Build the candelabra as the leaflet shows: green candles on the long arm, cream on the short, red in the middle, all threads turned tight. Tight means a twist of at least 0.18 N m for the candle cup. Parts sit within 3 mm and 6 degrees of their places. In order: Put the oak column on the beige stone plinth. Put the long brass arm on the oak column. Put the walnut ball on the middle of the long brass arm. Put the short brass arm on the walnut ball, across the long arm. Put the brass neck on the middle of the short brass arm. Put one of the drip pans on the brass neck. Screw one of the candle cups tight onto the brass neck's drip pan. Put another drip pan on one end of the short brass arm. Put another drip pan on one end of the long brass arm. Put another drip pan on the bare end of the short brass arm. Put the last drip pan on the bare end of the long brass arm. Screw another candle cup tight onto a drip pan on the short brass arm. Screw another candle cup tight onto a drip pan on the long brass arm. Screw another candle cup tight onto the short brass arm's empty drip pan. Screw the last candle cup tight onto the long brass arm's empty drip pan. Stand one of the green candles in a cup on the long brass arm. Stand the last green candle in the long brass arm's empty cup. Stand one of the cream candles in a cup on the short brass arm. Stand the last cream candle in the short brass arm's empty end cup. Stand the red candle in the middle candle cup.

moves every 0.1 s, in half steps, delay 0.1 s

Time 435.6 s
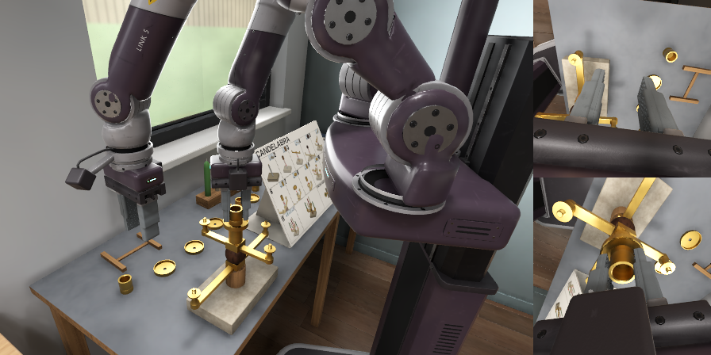C526 R489586387500600500400500491028e519471412 L450580364500600500418500557040e492467359

R502500499498620501500
R502500499498620501500
R502500499498618501500
R500500500498618501500
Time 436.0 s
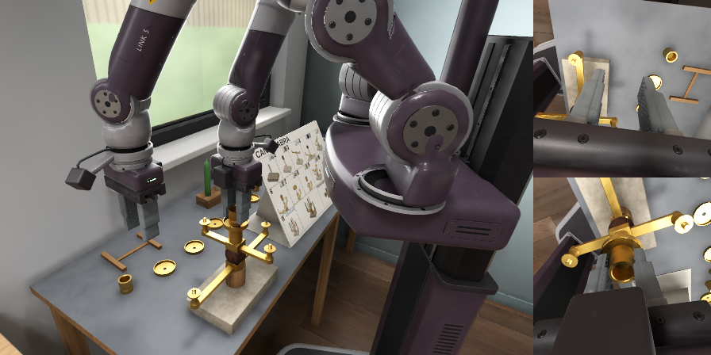C526 R489586387500600500429501570028e519471412 L450580364500600500418500557040e492467359

R500500500498618501500
R500500500498618501500
R500500500498618501500
R500500500498618501500
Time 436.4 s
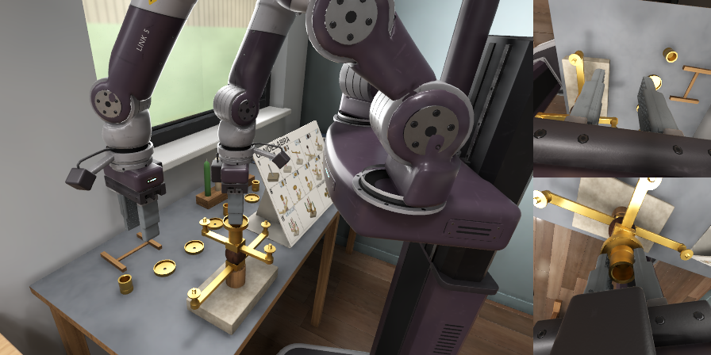C526 R489586387500600499507501600028e519471412 L450580364500600500418500557040e492467359

R500500500500618500500
R500500500500618500500
R501500502500618500500
R501500502500616500500
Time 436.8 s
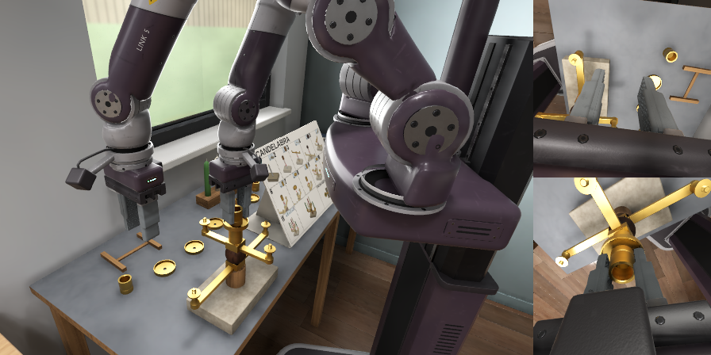C526 R489586387500600499580500560028e519471412 L450580364500600500418500557040e492467359

R501500502500598500500
R501500502500574500500
R501500502500540500500
hold
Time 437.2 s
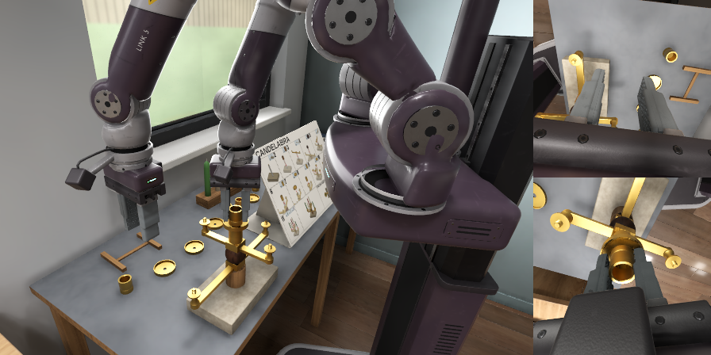C526 R489586387500600499600500500028e519471412 L450580364500600500418500557040e492467359

R501500502500502500500
hold
hold
R501500502500472500510
R501500502500442500508
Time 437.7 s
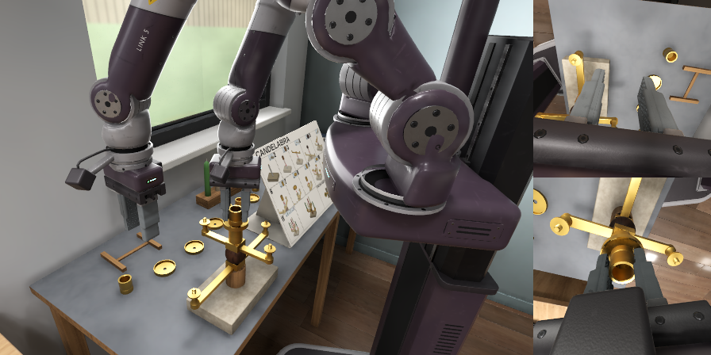C526 R489586387500600499600500497028e519471412 L450580364500600500418500557040e492467359

R501500502500414500500
R503498501501394502500
R503498501501384502500
R504498502500382500500
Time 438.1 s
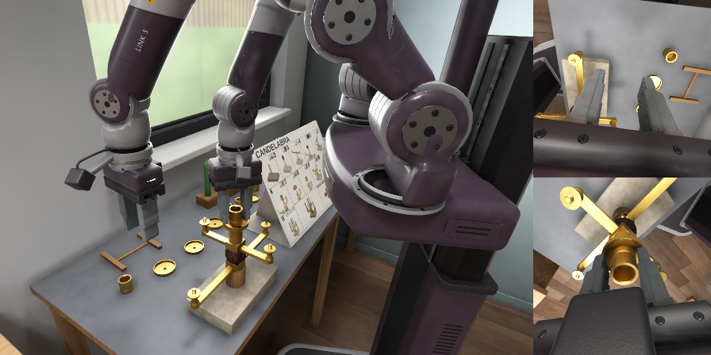C526 R489586387500600500585500552036e519471412 L449580364500600500418500557040e492467359

R504498502500382500500
R503498501500382500500
R503498501500382500500
R501498502500382500500
